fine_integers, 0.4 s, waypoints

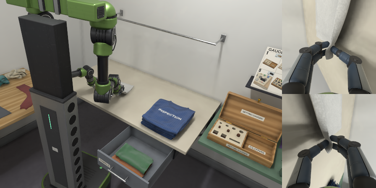R 517 -120 864, 82 1 -57, 57 -1 82, 2, tips 0 -8 143, 12 10 145, -12 10 145. L 519 121 864, 82 0 -57, -57 1 -82, 1, tips 0 12 143, 12 -7 145, -12 -6 146. Base. Camera -904 -853 1854, 79 30 -53, 41 -91 8
51721,-11975,86394,16494,16352,8738,153,0,-831,14313,1152,1029,14547,-1152,1035,14510,51888,12050,86415,-16363,16442,-8518,67,0,1153,14297,1151,-673,14535,-1152,-576,14562,0,0,0

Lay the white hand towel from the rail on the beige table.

45865,-11959,84371,16490,16355,8749,0,0,300,13753,1152,-58,14081,-1151,114,14150,45881,12085,84346,-16368,16453,-8520,0,0,109,13826,1152,311,14095,-1151,465,14053,-3,2,0
